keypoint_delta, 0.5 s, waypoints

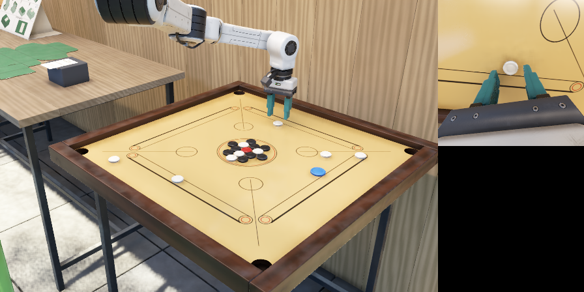R 196 585 1372, -1 100 -1, -88 0 47, 46. Base. Camera 626, 0 46 89, 100 0 0

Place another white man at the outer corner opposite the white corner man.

R506507510500499500502499503
